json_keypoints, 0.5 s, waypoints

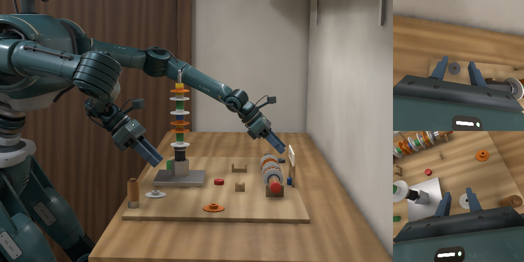R 397 -127 105, 72 -6 -70, -9 -100 -1, 37. L 751 256 62, 69 -6 -72, -10 -99 -2, 49. Base. Camera 608 -1625 453, -7 98 -18, 100 7 0
{"right": {"points": [311.5, -120.2, 188.2, 399.9, -99.3, 104.9, 394.8, -155.6, 104.6]}, "left": {"points": [668.2, 262.7, 148.4, 747.8, 221.4, 61.6, 754.9, 289.6, 62.8]}, "base": [0.0, 0.0, 0.000]}

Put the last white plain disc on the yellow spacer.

{"right": {"points": [314.4, -121.8, 132.9, 403.5, -114.9, 48.0, 389.7, -169.7, 47.8]}, "left": {"points": [668.2, 262.7, 148.4, 747.7, 221.4, 61.5, 754.8, 289.6, 62.7]}, "base": [0.0, -0.1, 0.000]}
